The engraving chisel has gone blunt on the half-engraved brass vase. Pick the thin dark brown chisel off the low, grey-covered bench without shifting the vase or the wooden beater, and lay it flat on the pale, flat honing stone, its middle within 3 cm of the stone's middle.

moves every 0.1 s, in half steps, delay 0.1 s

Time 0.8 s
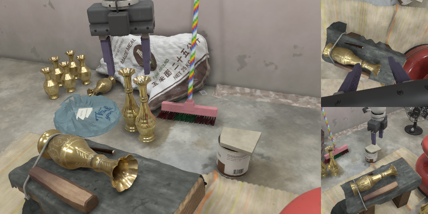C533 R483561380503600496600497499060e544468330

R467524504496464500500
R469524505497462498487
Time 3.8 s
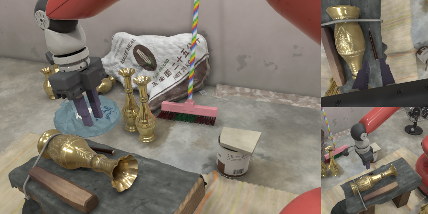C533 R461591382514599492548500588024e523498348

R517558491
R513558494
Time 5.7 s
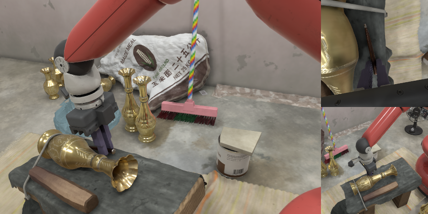C533 R465609380514599493546500589010e522505351

R514434511
R539434521502502501500
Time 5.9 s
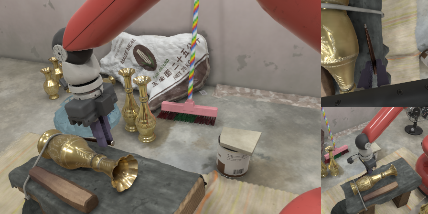C533 R465603381514599493546500589010e524502350

R567444531502504501500
R589464538502508501500
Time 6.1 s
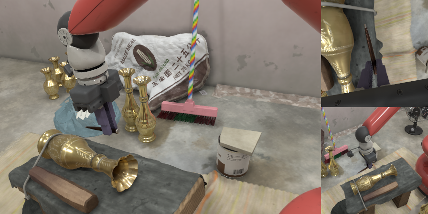C533 R470597384513599493547500588010e527497350

R598484538502512501500
R601498538502516504500
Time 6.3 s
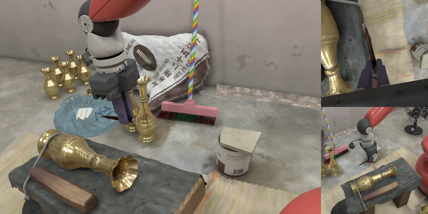C533 R481594388513599493550499587010e534491350

R601506538504518505500
R601512538504520505500
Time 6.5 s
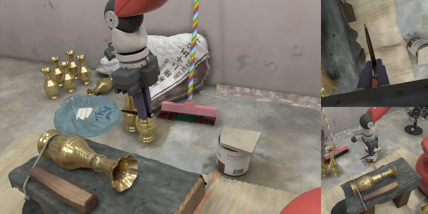C533 R491594392511599494555500583010e541487351

R600516535505520503500
R600520535505522503500
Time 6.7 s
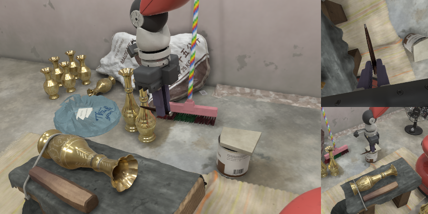C533 R502596396508599494561499579010e547484353

R599522537506522506500
R599528537506522506500
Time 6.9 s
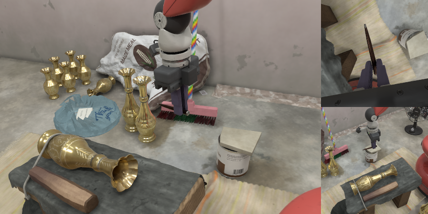C533 R513598400507600496568499574010e553483353

R599530534504520505500
R597536533504520505500
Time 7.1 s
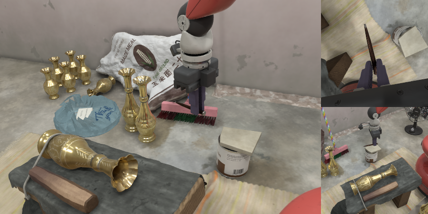C533 R523602404504600497573499568010e558482355

R594540534504520505500
R590546533505518503500
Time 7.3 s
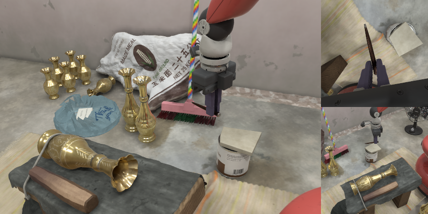C533 R534606408502600498578500562010e564483357

R590550533505516503500
R580558530505512503500
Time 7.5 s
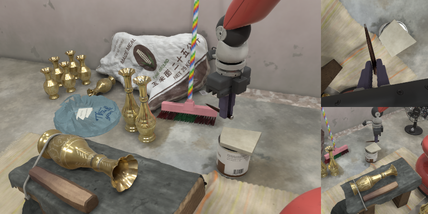C533 R543611412501600500582500557010e568486360

R571564526503510502500
R554566519
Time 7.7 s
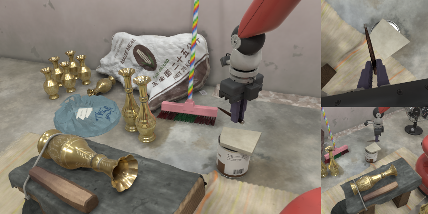C533 R552618415500600501585500553010e573490363

R538562514
R525556508
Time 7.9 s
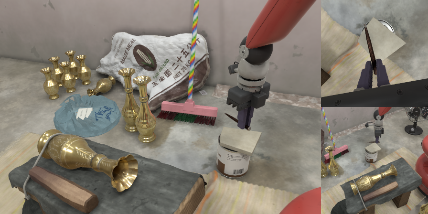C533 R557626417500600501585500552010e576495367

R514550504
R506540501
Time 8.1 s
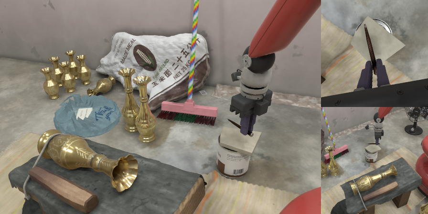C533 R559632417500600501585500552010e577500370

R502528501
R500514500
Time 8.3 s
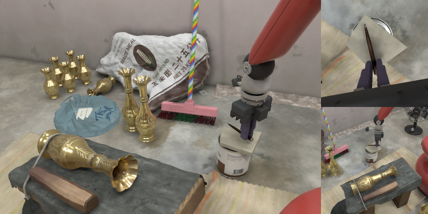C533 R560636418500600501585500552010e577503372

hold
hold
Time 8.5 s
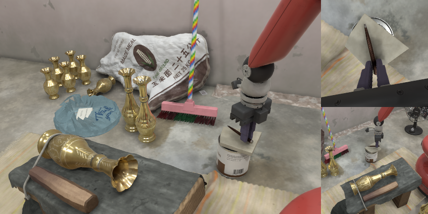C533 R560637418500600501585500552010e576505372

hold
R500500500
R500504500
R500506500
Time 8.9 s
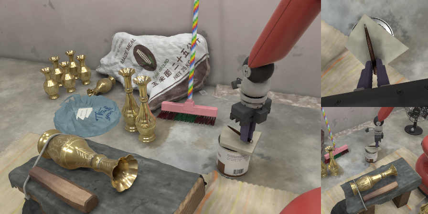C533 R560637418500600501585500552010e576505373

R500508500
R501508498501500503500
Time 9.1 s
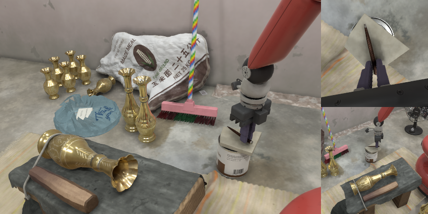C533 R560638418500600501585500552010e576506373

R501508498
R500506500
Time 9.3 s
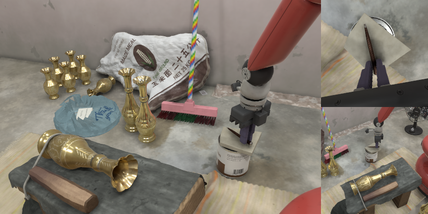C533 R560640418499600501585500552010e577507373

R500506500
R500506500
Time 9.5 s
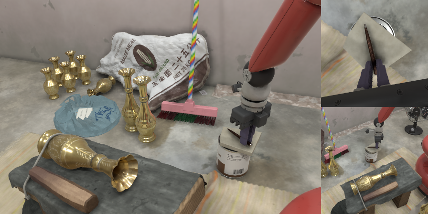C533 R560640418499600501585501552010e577508374

hold
R500498500
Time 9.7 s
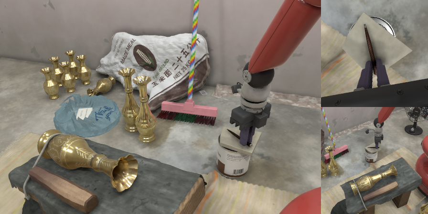C533 R560641418499600501585501552010e577508374

hold
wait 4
R499498497500500500512
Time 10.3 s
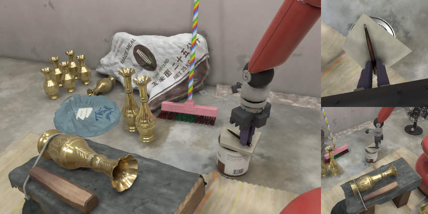C533 R560641418499600501585501552010e577508374

hold
hold
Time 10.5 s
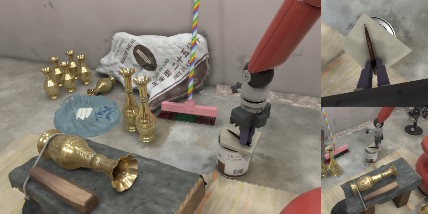C533 R560641418499600501585501552018e577508374

hold
R500494500500500500504
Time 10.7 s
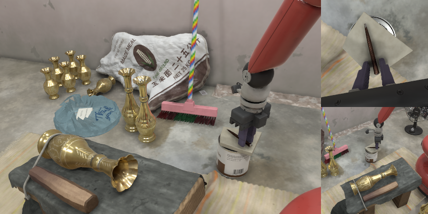C533 R560641418499600501585501552022e577508374

R500482500
R500466500500500500514
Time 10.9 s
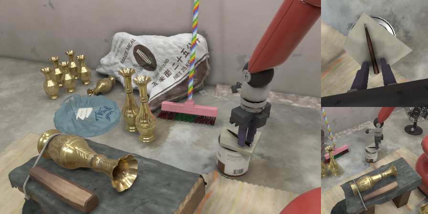C533 R560640418499600501585501552026e577508374

R500450500
R500438500500500500514
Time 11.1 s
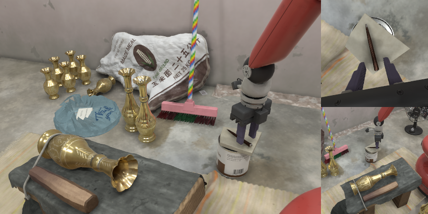C533 R560636418499600501585500552040e577505373

R500432500
R500432500500500500506
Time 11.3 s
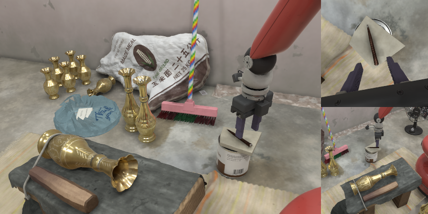C533 R560629418499600501585500552054e578501370

R500436500
R500444500
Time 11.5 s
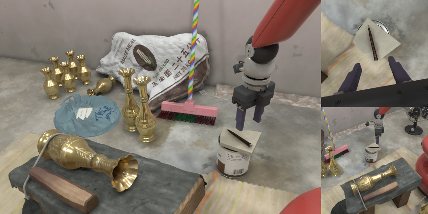C533 R560622418499600501585500552060e579496368

R500454500
R501464498
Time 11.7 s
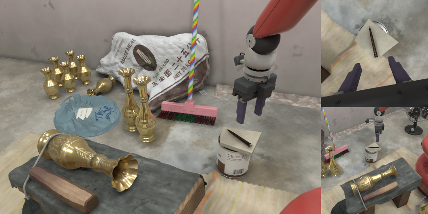C533 R559617418499600501585500552060e579492365

R501480498
hold
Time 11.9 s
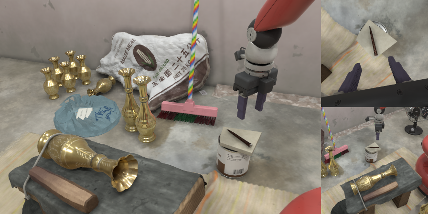C533 R560614418499600501585500552060e580489363

R500498500
hold
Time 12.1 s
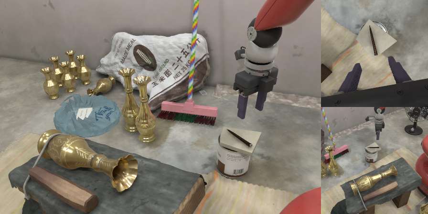C533 R560614418499600501585501552060e580489363

hold
hold
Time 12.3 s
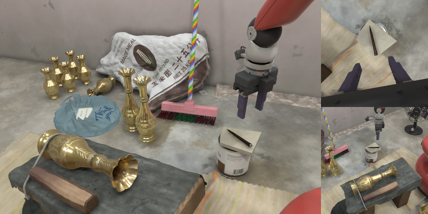C533 R560613418499600501585501552060e580489363

hold
hold
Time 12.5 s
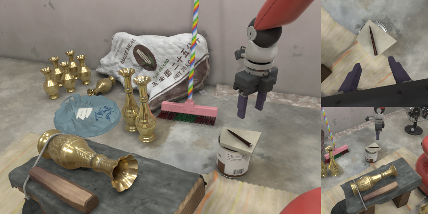C533 R560613418499600501585501552060e580489363

hold
hold
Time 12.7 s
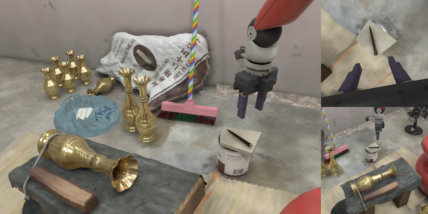C533 R560613418499600501585501552060e580489363

done
